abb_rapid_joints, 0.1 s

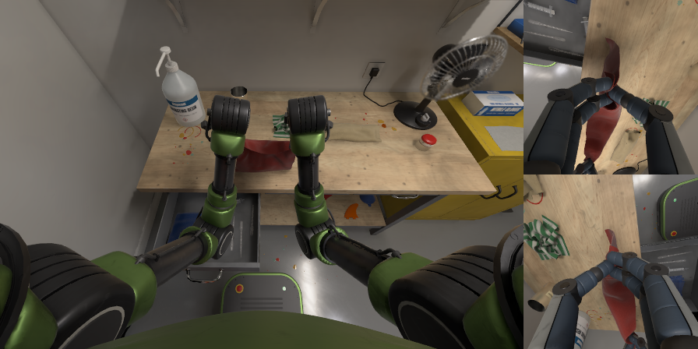R joints -20 23 130 -23 -106 -167, 536 -110 1137, 17 -3 -99, -97 15 -17, 0, tips 0 -4 144, 12 4 145, -12 4 147. L joints -24 24 129 -26 -106 -165, 536 84 1137, 17 3 -98, 97 16 17, 0, tips 0 6 143, 12 -7 143, -12 -3 146. Torso joints 644. Base. Head 0 58. Camera 103 0 1635, 53 0 -85, 0 -100 0
T_ROB_R: MoveAbsJ [-20.2,23.2,130.4,-22.9,-106.2,-166.9], vmax, fine, tool0;
T_ROB_R: g_MoveTo 0.0;
T_ROB_R: Set_thumb [0.0,-4.3,144.2];
T_ROB_R: Set_index [11.5,4.2,145.2];
T_ROB_R: Set_middle [-11.5,4.1,147.3];
T_ROB_L: MoveAbsJ [-24.2,24.1,128.6,-26.2,-106.0,-165.1], vmax, fine, tool0;
T_ROB_L: g_MoveTo 0.0;
T_ROB_L: Set_thumb [0.0,6.2,142.6];
T_ROB_L: Set_index [11.5,-6.7,143.5];
T_ROB_L: Set_middle [-11.5,-2.7,145.8];
Set_torso [643.8];
Set_base [0.0,0.0,0.0];
Set_head [0.0,58.0];

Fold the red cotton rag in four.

T_ROB_R: Set_thumb [0.0,24.8,124.6];
T_ROB_R: Set_index [11.5,-16.6,133.3];
T_ROB_R: Set_middle [-11.5,-23.1,131.1];
T_ROB_L: Set_thumb [0.0,-18.7,126.7];
T_ROB_L: Set_index [11.5,9.9,134.6];
T_ROB_L: Set_middle [-11.5,20.9,131.4];
Set_base [0.1,0.0,0.0];
